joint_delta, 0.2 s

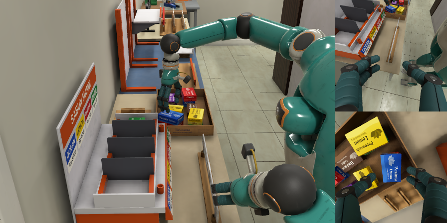R joints 57 86 -50 96 91 -83 -35, 445 -445 104, -1 0 -100, 53 85 0, 68, tips 0 -43 146, 12 42 146, -12 42 146. L joints 19 63 5 137 -78 74 -117, 319 166 203, 13 -74 -66, -98 -17 1, 49, tips 0 34 146, 12 -33 147, -12 -33 147. Torso joints 470. Base. Camera 462 712 683, 0 -88 -47, -100 1 -1

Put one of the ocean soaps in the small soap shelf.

R488494496496492514498501t500500500i500501500m500500499 L500500500500500500500501t500501500i500499500m500499500 B500500500
